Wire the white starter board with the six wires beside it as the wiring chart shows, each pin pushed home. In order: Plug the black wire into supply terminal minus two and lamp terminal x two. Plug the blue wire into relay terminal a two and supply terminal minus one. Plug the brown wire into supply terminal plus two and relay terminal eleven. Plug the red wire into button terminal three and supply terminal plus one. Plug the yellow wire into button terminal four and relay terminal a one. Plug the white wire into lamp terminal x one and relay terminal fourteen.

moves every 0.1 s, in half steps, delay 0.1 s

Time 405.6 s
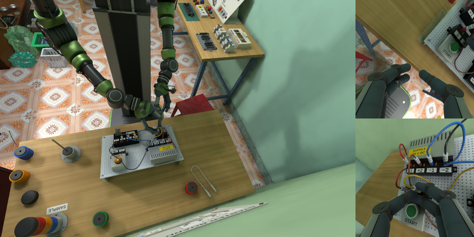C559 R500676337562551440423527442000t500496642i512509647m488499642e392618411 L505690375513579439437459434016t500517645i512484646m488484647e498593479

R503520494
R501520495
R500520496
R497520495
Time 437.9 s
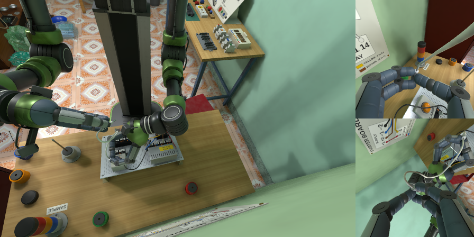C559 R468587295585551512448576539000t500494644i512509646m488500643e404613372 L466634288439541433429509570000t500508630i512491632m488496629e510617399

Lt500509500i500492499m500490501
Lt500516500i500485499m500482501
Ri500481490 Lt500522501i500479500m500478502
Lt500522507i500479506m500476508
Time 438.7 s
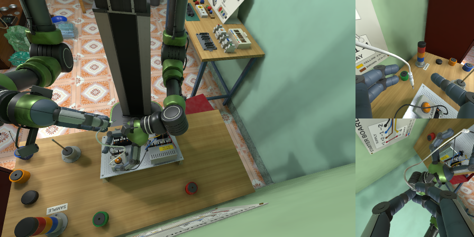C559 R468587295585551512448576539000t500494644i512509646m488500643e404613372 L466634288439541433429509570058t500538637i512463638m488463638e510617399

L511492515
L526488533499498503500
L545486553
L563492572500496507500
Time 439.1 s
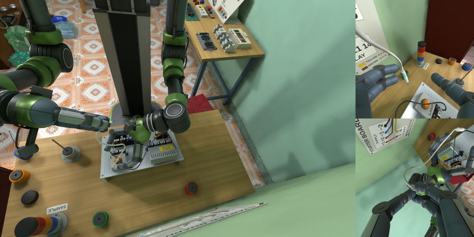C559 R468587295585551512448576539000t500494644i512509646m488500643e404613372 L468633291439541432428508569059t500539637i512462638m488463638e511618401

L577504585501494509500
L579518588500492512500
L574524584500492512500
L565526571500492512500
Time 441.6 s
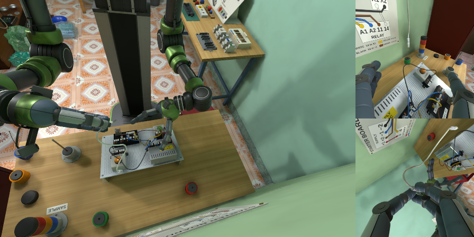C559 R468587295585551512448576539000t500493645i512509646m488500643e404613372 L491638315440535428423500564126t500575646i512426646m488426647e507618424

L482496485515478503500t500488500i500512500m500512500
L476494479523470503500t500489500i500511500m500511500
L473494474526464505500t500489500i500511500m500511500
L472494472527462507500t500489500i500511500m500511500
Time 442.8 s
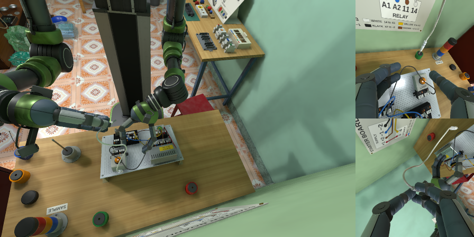C559 R468587295585551512448576539000t500493645i512509646m488500643e404613372 L481637302477563426403477510052t500535646i512467647m488466647e510618427

L470492469529462506500t500487500i500513500m500513500
L472494468526462505500t500497499i500502499m500502499
L473494465526464505500t500494498i500505499m500505499
L476496459524468505500t500498500i500502500m500502500
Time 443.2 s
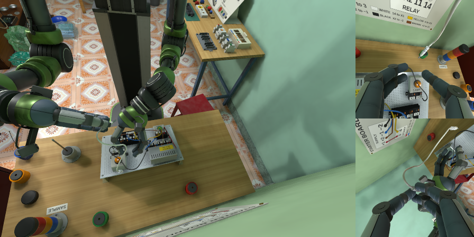C559 R468587295585551512448576539000t500493645i512509646m488500643e404613372 L476636296490575434404475485025t500522646i512479647m488479647e511619419

L481498451516476504500t500495499i500504499m500504499
L485502446511484503500t500495499i500504499m500504499
L492502454t500500501i500500501m500501500
L496500465503496501500t500498500i500501500m500502500
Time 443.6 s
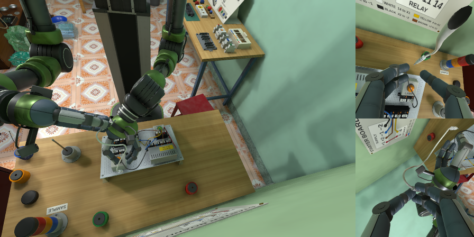C559 R468587295585551512448576539000t500493645i512509646m488500643e404613372 L473636289498581442409475468019t500518645i512482646m488482646e508618408

L499500482t500500501i500501501m500501501
Lt500498499i500502499m500501500
L500498500t500495498i500504499m500503499
Lt500501500i500501500m500501500
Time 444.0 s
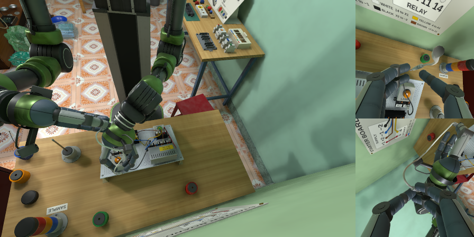C559 R468587295585551512448576539000t500493645i512509646m488500643e404613372 L472637284499582443409475466017t500517645i512483646m488483646e507618403

Ri500480489m500493497 Lt500501501
hold
Lt500501501
hold
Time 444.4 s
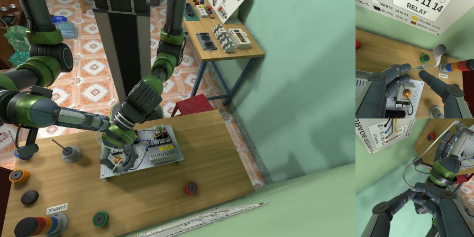C559 R468587295585551512448576539000t500493645i512509646m488500644e404613372 L472637284499582443409475466015t500517645i512484646m488484646e507618403

hold
hold
hold
hold
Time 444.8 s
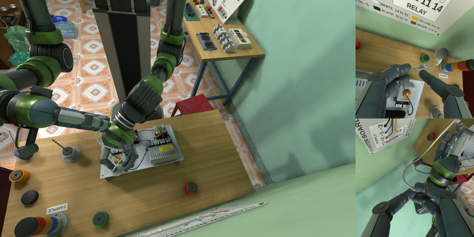C559 R468587295585551512448576539000t500493645i512508646m488500644e404613372 L472637284499582443409475466016t500517646i512484646m488484646e507618403

hold
hold
L502498503500504500500
L504498507501510502500
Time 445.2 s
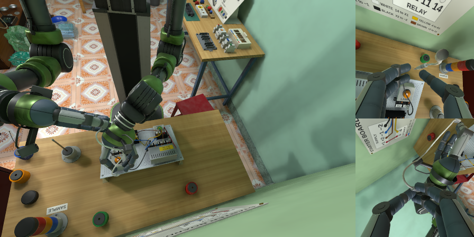C559 R468587295585551512448576539000t500493645i512508646m488500644e404613372 L472637284499582443409475466016t500517646i512484646m488484646e507618403

L508498514500520504500
L512500521501528506500
L517500525502536508500
L517498525502540508500
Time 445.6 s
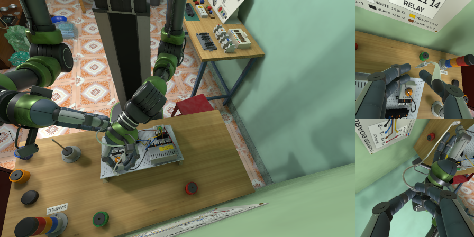C559 R468587295585551512448576539000t500493645i512508646m488500644e404613372 L473637285492582444407474474016t500517646i512484646m488484646e508618404

L516498519502544508500
L512496509502544508500
L511498498503544510500
L509498492503544510500
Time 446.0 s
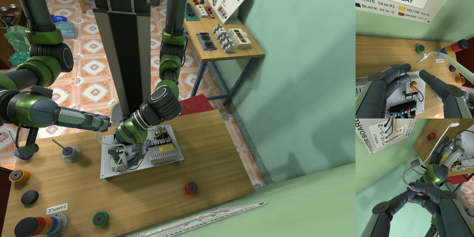C559 R468587295585551512448576539000t500493645i512508646m488500644e404613372 L475637289476582448405470496016t500517646i512484646m488484646e509618402

L507498489502540508500
L507498489502536508500
L506498490501530506500
L503498494502526503500
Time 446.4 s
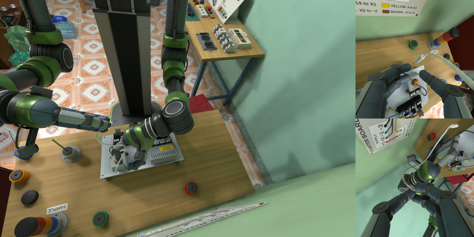C559 R468587295585551512448576539000t500493645i512508646m488500644e404613372 L476637287461581457408465518016t500517646i512484646m488484646e511616392

L502498496502518503500
L501498497501512502500
hold
L500498500500504500500
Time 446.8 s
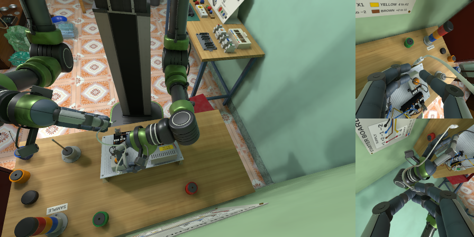C559 R468587295585551512448576539000t500493645i512508646m488500644e404613372 L477637286454581463412463529016t500517646i512484646m488484646e512614386

hold
hold
hold
L501498502500504500500
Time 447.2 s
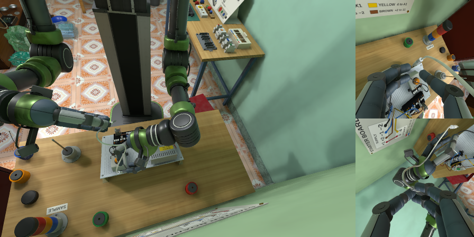C559 R468587295585551512448576539000t500493645i512508646m488500644e404613372 L477637286453581464412463530016t500517646i512484646m488484646e512614385

L500498500501508502500
L502498496502516503500
L502498492502524503500
L503498489502528503500
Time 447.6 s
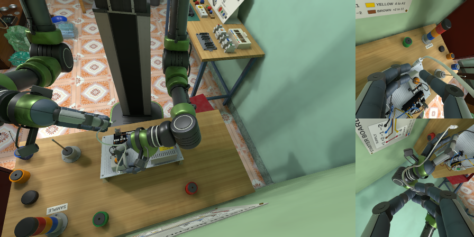C559 R468587295585551512448576539000t500493645i512508646m488500644e404613372 L477636285451581466414462533016t500517646i512484646m488484646e512613383

L500498488503530505500
L496498489502526503500
L490496487502522503500
L488496491501516502500
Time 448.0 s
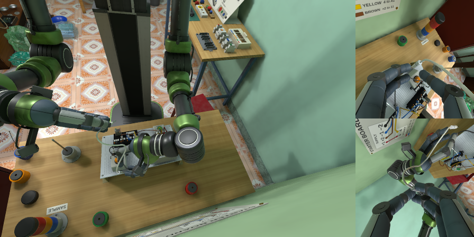C559 R468587295585551512448576539000t500493645i512508646m488500644e404613372 L477636283445580476421459546016t500517646i512484646m488484646e514609375

L489496493501510502500
hold
L496498498
L498500501
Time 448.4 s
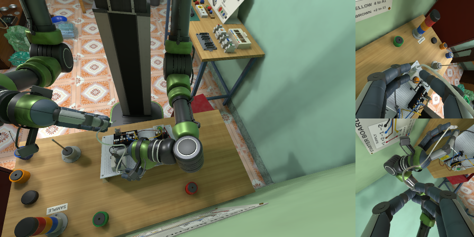C559 R468587295585551512448576539000t500493645i512508646m488500644e404613372 L475636282442579480425458551016t500517646i512484646m488484646e514607370

hold
hold
hold
L498498501502500499500
hold
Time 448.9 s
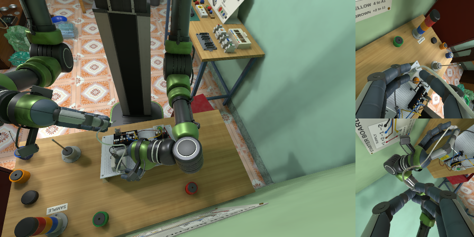C559 R468587295585551512448576539000t500493645i512508646m488500644e404613372 L475636282442579481425458551016t500517646i512484646m488484646e514607369

L497498499
L497498499501500497500
hold
hold
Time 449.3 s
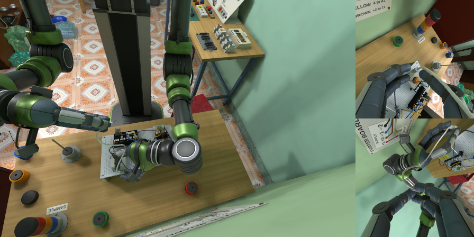C559 R468587295585551512448576539000t500493645i512508646m488500644e404613372 L474636281443580481425458551016t500517646i512484646m488484646e513606369

L499498503500500500500
Lt500495500i500504500m500503500
L499498503m500504500
Lt500494500i500505500m500504500
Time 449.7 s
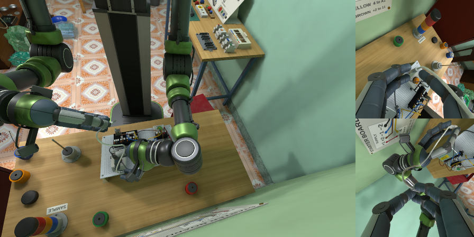C559 R468587295585551512448576539000t500493645i512508646m488500644e404613372 L474636281443580482425458551013t500515646i512486646m488485646e513606369

Lt500494500i500505500m500504500
Lt500494500i500505500m500504500
Lt500494500i500505500m500504500
Lt500499500i500500499m500504501
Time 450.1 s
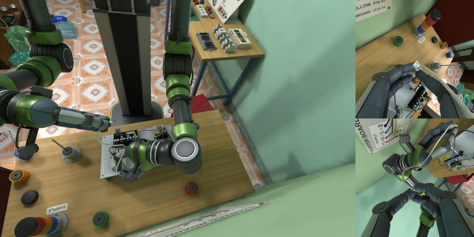C559 R468587295585551512448576539000t500493645i512508646m488500644e404613372 L474636281443580482425458551002t500509646i512490647m488490646e513606369

Li500500499m500505500
Lt500497499i500503499m500500499
Lt500490495i500508497m500504497
Lt500483492i500514495m500508495
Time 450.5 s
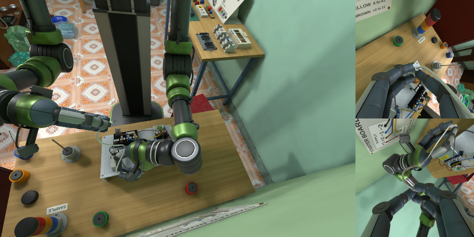C559 R468587295585551512448576539000t500493645i512508646m488500644e404613372 L474636281443580482425458551000t500508646i512489647m488493646e513606369

Lt500480489i500518492m500512494
Lt500484491
Lt500484491i500518492m500509496
hold
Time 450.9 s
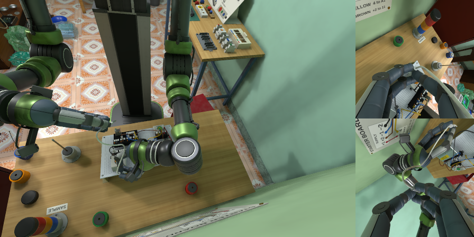C559 R468587295585551512448576539000t500493645i512508646m488500644e404613372 L474636281443580482425458551000t500503644i512489647m488497644e513606369

hold
Lt500487493i500516493m500507497
Lt500498497i500508496m500499499
Lt500510501i500498499m500490502
Lt500514502i500495500m500488503
Lt500514502i500494500m500489503
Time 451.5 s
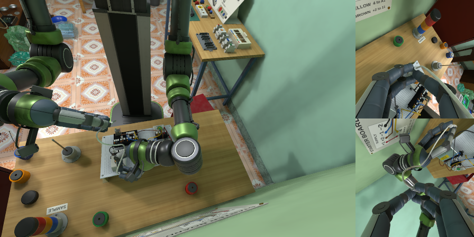C559 R468587295585551512448576539000t500493645i512508646m488500644e404613372 L474636281443580482425458551000t500505643i512489647m488495644e513606369

Lt500508501
Lt500503500i500498500
Lm500499500
Lt500499500
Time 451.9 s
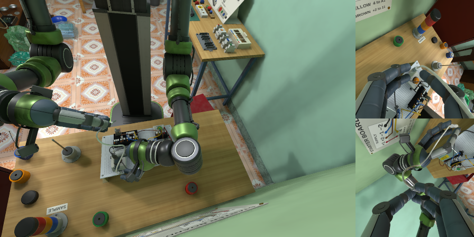C559 R468587295585551512448576539000t500493645i512508646m488500644e404613372 L474636281443580482425458551017t500518645i512484647m488485647e513606369

hold
hold
hold
hold
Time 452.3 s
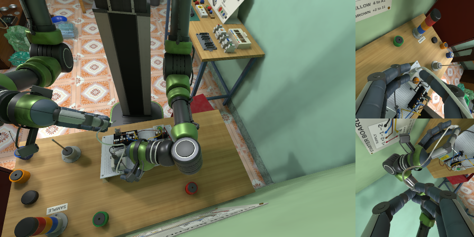C559 R468587295585551512448576539000t500493645i512508646m488500644e404613372 L474636281443580482425458551016t500517645i512484647m488484647e513606369

hold
L498498501
L497498502
hold
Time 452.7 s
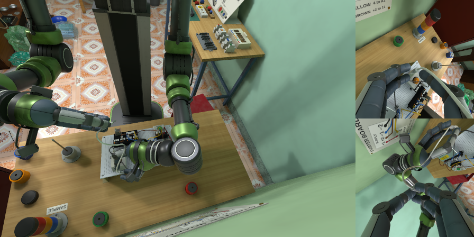C559 R468587295585551512448576539000t500493645i512508646m488500644e404613372 L474636281443580482425458551016t500517645i512484647m488484647e513606369

L497498502498500501500
hold
Lt500495500i500505500m500505500
hold
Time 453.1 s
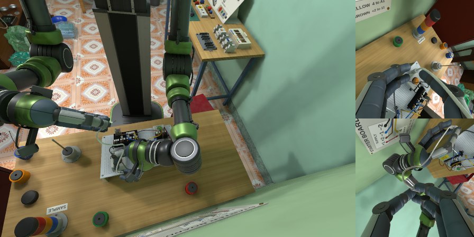C559 R468587295585551512448576539000t500493645i512508646m488500644e404613372 L474636281443580481425458551016t500517645i512484647m488484647e513606369

Lt500495500i500505500m500505500
Lt500495500i500505500m500506500
Lt500495500i500505500m500505500
Lt500495500i500505500m500506500
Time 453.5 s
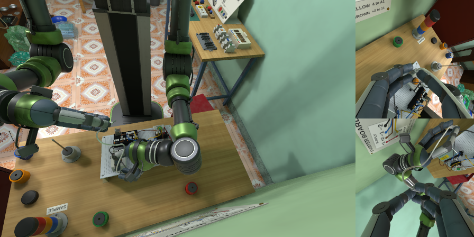C559 R468587295585551512448576539000t500493645i512508646m488500644e404613372 L474636281443580481425458551005t500511645i512489647m488490647e513606369

Lt500499499i500502499m500501499
Lt500493496i500507496m500505497
Lt500487493i500512494m500509495
Lt500482491i500515493m500512494
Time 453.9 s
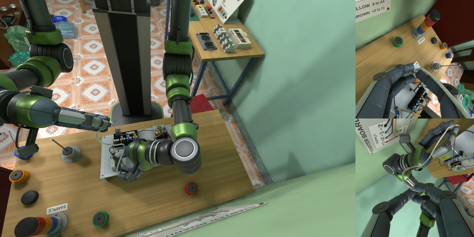C559 R468587295585551512448576539000t500493645i512508646m488500644e404613372 L474636281443580481425458551000t500509645i512491647m488494646e513606369

Lt500485492
Li500516492
Li500517492
Lt500487493
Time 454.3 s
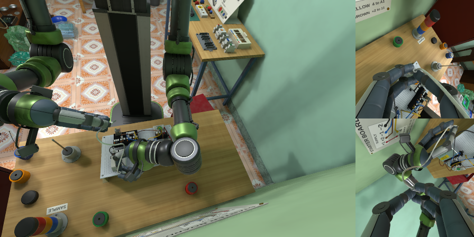C559 R468587295585551512448576539000t500493645i512508646m488500644e404613372 L474636281443580481425458551000t500506643i512490647m488499644e513606369

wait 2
R499512503495502503500 L499502505
R499530503491502508500 L497504511496498500500
R499558503483504515500 L492510518493496500500
R497582502474506520500 L490514527488494500500
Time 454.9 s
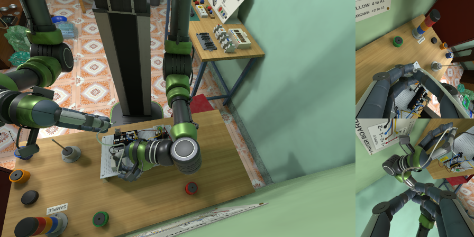C559 R468589295584553510448576538000t500493645i512508646m488500644e404613373 L474637281443580481425458551000t500506643i512490647m488499644e513607369

R489602504467508526500 L485518539484492500500
R480610505463510528500 L483522547479492500500
R467614510460510530500 L481526555477490500500t500486492i500516493
R457612514460510530500 L479528559475490501500
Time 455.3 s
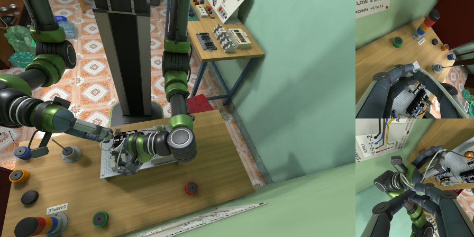C559 R467605295577564498439574528000t500493645i512508646m488500644e403615381 L472639286444578472423462551000t500506643i512490647m488499644e512611379

R447612520461510532500 L478528561473488502500
R439610526463510531500 L476526562473488502500
R432610535464508533500 L477526564474488499500
R430610543464508533500t500514493i500481490m500493496 L480526565474488499500
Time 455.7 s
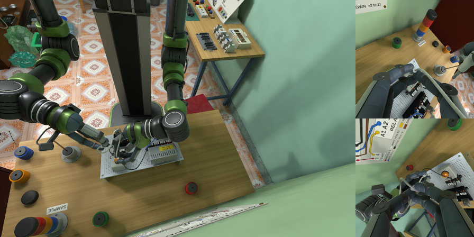C559 R459623297564574478428567516000t500493645i512508646m488500644e401618395 L468644295445572457420470551000t500505643i512490647m488499644e510617396

R431612552465508535500 L481524567474488499500
R434612562465506535500 L479524568474488499500
R438610569465506535500 L480522565474488499500
R444610574466506536500 L482522561477488500500
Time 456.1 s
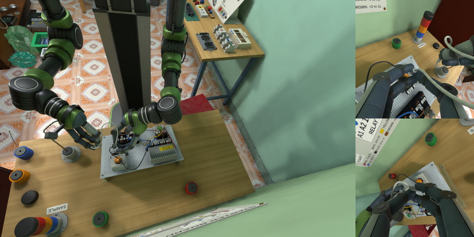C559 R447642304548578460417555507000t500493645i512508646m488500644e399618414 L465648306449565444416478549000t500505643i512490647m488499644e510619415

R452610581466504536500t500517491i500485494 L487526554478490499500
R459608584467502538500 L489532545481490499500
R464602586469502534500 L493536532486492499500
R468592584471500533500 L497538518490496499500
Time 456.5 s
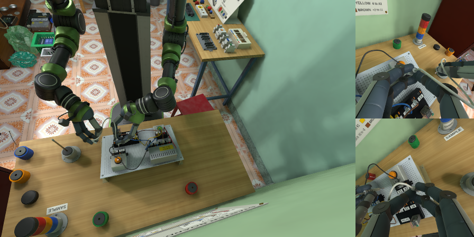C559 R438660316531577444407537500000t500494644i512510647m488500644e398614433 L463652314454557433413484547000t500505643i512490647m488499644e511618429

R473578576478500529500 L500534504493498500500
R476562565482500524500 L502530499
R482544548488500519500 L501524497
R487530533491500512500 L501516497
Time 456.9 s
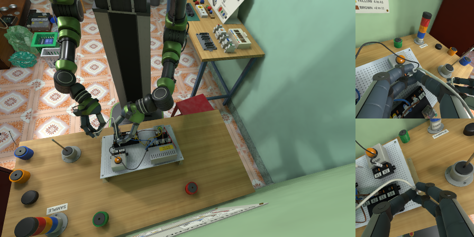C559 R433674329517572433402520496000t500495644i512510647m488500644e394609446 L462658316455554429412487545000t500505643i512490647m488499644e512617433

R492516518
hold
hold
hold
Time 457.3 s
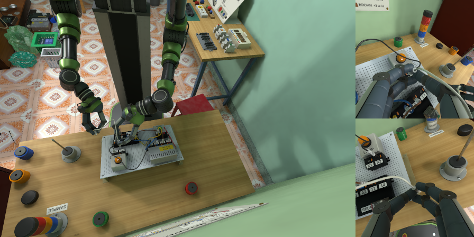C559 R431678333514570430401515496000t500495644i512510647m488500644e392607449 L462660316455554429412487545000t500505643i512490647m488499644e512617432

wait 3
R503500501 L500500500
R504500500
hold
L501500502
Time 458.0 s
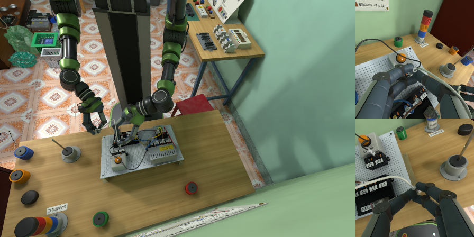C559 R432678333514570430401515496000t500495644i512510647m488500644e391607449 L462660316455554429412487545000t500505643i512490647m488499644e512617432

hold
L501500502
hold
L502504499
L502510496
L503518494499500498500
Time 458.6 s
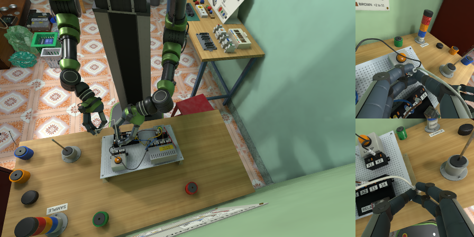C559 R432678333514570430401515496000t500495644i512510647m488500644e391607449 L463661316455554429412487545000t500505643i512490647m488499644e512617432

L504526491
L504530491497500499500
L504526491
L501516495
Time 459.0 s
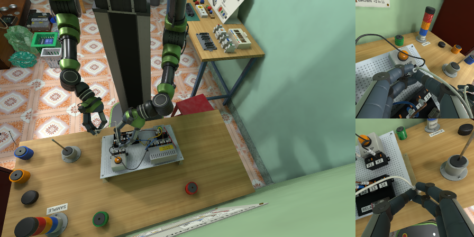C559 R432678333514570430401515496000t500495644i512510647m488500644e391607449 L463665314455554428412488545000t500505643i512490647m488499644e511618430

hold
hold
hold
L501500502499502498500
L499500503
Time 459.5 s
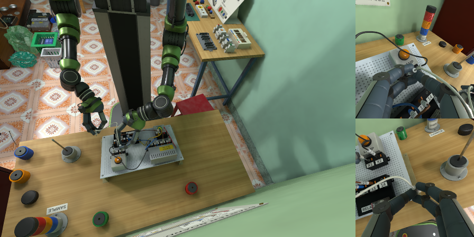C559 R432678333514570430401515496000t500495644i512510647m488500644e391607449 L463666313455553428412488546000t500505643i512490647m488499644e511618429

L499500503497504499500
L498502501
hold
L500504500
